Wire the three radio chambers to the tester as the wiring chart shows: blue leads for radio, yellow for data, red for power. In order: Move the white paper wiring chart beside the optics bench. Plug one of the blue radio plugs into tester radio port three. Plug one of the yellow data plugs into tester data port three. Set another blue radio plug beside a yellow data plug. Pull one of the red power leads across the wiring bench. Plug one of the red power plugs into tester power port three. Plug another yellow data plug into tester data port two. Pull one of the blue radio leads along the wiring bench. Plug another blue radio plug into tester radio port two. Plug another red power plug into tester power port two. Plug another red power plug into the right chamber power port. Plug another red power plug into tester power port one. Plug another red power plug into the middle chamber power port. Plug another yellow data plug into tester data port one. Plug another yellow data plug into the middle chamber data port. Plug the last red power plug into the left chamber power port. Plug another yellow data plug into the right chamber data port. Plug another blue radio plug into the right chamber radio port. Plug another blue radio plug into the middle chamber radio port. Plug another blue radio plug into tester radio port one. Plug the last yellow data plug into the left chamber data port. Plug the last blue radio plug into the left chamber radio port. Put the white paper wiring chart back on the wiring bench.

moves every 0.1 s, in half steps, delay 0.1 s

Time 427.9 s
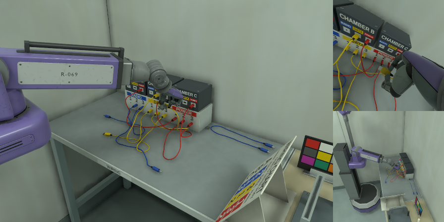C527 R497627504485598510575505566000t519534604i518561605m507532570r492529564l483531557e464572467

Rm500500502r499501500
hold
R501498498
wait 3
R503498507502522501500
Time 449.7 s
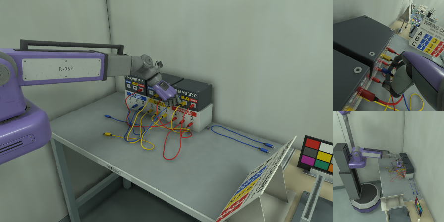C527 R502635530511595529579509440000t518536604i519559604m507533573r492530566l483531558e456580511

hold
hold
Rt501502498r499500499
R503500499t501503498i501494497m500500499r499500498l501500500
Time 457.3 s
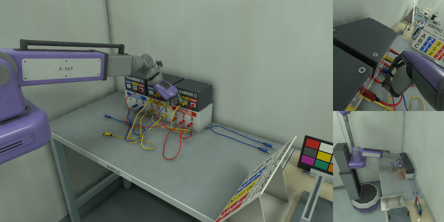C527 R503634531509595529583509444000t518536604i519558603m507532572r492529565l483531558e457579511

R510500514t501512493i502488493
R511500516t502514492i500487492
R508500517t503515490i499486490m500500499
R508500514t505516490i501485490
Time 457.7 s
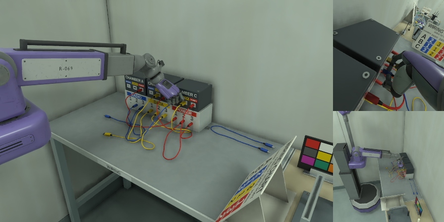C527 R505634533509595529582509444000t516537604i520557603m507532570r492529564l483531557e459580513

Ri502486491
R501502506509504494500
R501502503516510489500
R499502502517510487500
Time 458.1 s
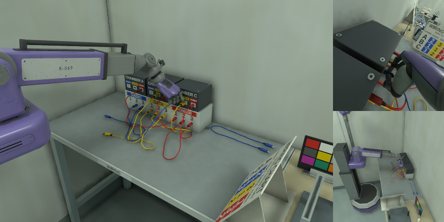C527 R505634534512594532582509443000t516537604i520557603m507532570r492529564l483531557e457581512

R501500503514508490500
hold
hold
hold
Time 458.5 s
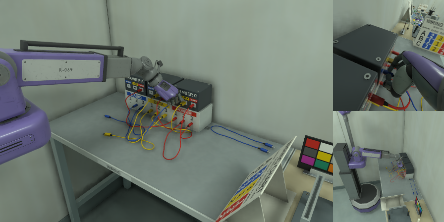C527 R505634534519590538579509440000t516537604i520557603m507532570r492529564l483531557e455582511

hold
R502500501501500498500t504512493i502489493
R501500498t501504498i500496498r500500499l501500500
R499500497503500499500t500499500i501500500r500499500l499500500
Ri500501500r499500500l500500501
Rt500499500i500501500r500501500l501500500
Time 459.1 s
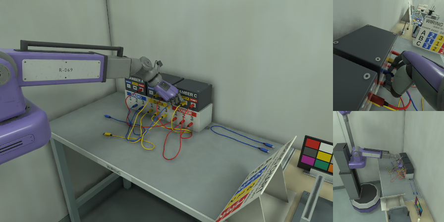C527 R505634534520590539580509440000t516536604i520558604m507532570r493529564l482530557e455582510

R498506496t500499500i500501500l501500500
R495510492t500496501i500503501
R495510490t500492501i499507501m500501505r499500503l500500503
R495504490t501493501i499507501m500502509l500501509
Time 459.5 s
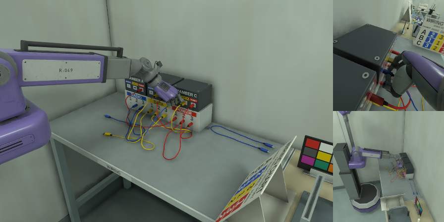C527 R504635534520590540580509440000t516533605i519561604m507532570r493530565l483530557e454583509

Rt501498499i498507501m499502509r499499507l500501507
Rt501501499m499503508r500501505
Rt500503499i499501501m499502509r499502508l500502508
Rt500506499i500497500
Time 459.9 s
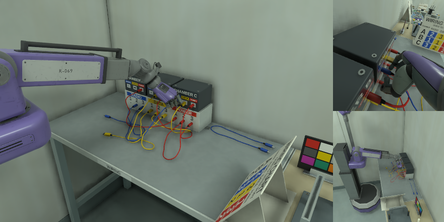C527 R504636533520590539580509440006t517529604i518566604m506535581r492530572l482531565e454583509

Ri500496500m500501504
Rt500503500i500496500r500500501
Ri500496500
Ri501496499
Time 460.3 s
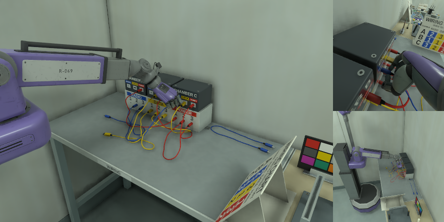C527 R504636533520590539579509440000t517534604i518561604m506536587r491532578l482532571e454583509

Rt500496500i501495499
Rt501501499i501497499l501500500
Rt501508496i501493496m500499497r500499496l501499497
Rt501514493i502488492m500498496l502499496
